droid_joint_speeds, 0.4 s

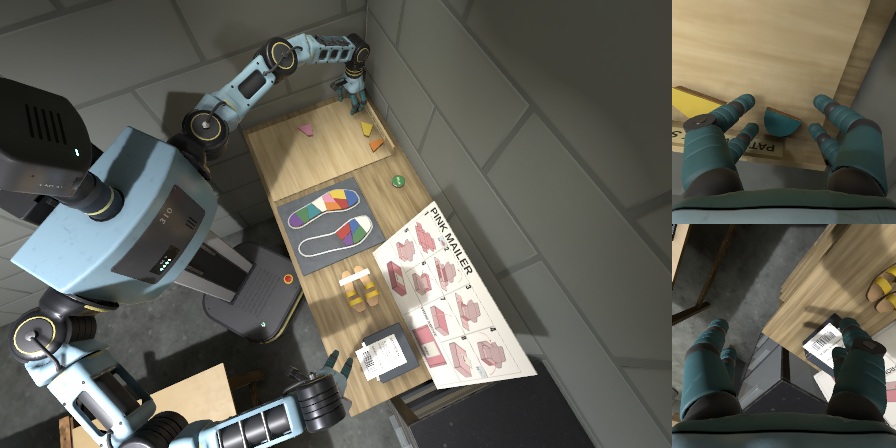R joints 76 23 -70 74 -106 100 138, 551 -113 178, 0 0 -100, 0 100 0, 112, tips 19 -66 131, 19 66 131, -19 66 131, -19 -66 131. L joints 61 91 -108 39 130 -69 -93, 187 749 45, -5 -9 -99, -86 51 0, 60, tips 19 38 131, 19 -38 131, -19 -38 131, -19 38 131. Torso joints 737. Base. Camera 561 -11 975, -20 30 -93, 89 45 -5

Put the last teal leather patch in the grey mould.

[0.00, 0.00, 0.00, 0.01, 0.00, 0.00, 0.00, 0.00, 0.000, 0.000, 0.000, 0.000, 0.000, 0.000, 0.000, 0.000, 0.000, 0.000, 0.000, 0.000, -0.11, -0.09, -0.07, -0.10, 0.19, 0.05, -0.08, 0.59, 0.000, -0.021, 0.000, 0.000, 0.020, 0.000, 0.000, 0.019, 0.000, 0.000, -0.020, 0.000, 0.000, 0.000, 0.000, 0.000]
